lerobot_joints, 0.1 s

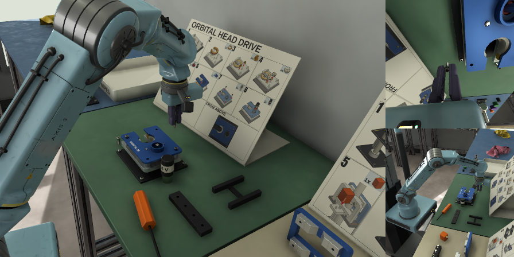R joints -11 34 32 90 -40 72 -73, 516 288 79, 0 0 -100, -98 -20 0, 9. Torso joints 423. Base. Camera 221 -458 542, 36 77 -52, 92 -40 5
{"j1.pos": -11.4, "j2.pos": 33.9, "j3.pos": 32.0, "j4.pos": 90.1, "j5.pos": -39.6, "j6.pos": 72.2, "j7.pos": -73.0, "grip.pos": 12, "t1.pos": 423.2, "forward.pos": 0.0, "left.pos": 0.0, "turn_left.pos": 0.0}

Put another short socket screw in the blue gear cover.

{"j1.pos": -8.6, "j2.pos": 33.5, "j3.pos": 36.9, "j4.pos": 91.5, "j5.pos": -42.2, "j6.pos": 73.1, "j7.pos": -91.9, "grip.pos": 0, "t1.pos": 423.2, "forward.pos": 0.0, "left.pos": -0.1, "turn_left.pos": 0.0}
